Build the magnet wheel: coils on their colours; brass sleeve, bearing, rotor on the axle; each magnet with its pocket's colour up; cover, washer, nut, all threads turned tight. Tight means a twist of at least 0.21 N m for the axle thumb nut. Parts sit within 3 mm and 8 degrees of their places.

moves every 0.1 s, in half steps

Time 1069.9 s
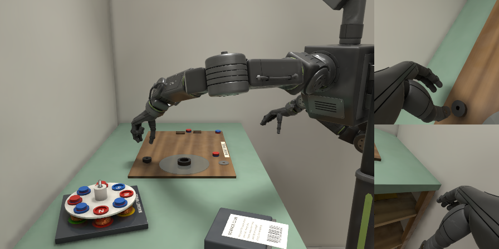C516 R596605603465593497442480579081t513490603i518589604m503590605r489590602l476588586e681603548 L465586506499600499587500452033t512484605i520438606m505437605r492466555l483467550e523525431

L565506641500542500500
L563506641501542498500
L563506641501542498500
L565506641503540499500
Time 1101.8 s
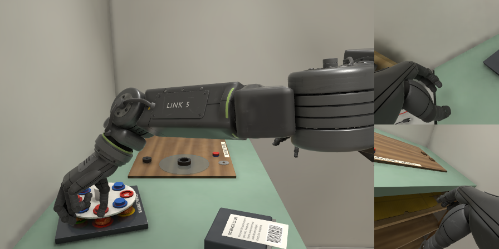C516 R592605531464593497442480579081t513490603i518589604m503590605r489590602l476588586e678603476 L456576371500600500595500531033t513484605i520437606m505437605r492466555l482467550e542521338

hold
hold
hold
hold
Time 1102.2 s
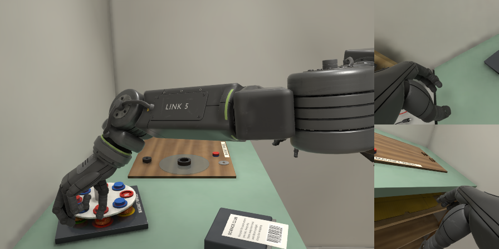C516 R592605531464593497442480579081t513490603i518589604m503590605r489590602l476588586e677603476 L456576371500600500595500531033t513484605i520437606m505437605r492466555l482467550e542521338

L508500518500502500500
L513502537500506500500
L522506571500514500500
L529508602500520500500
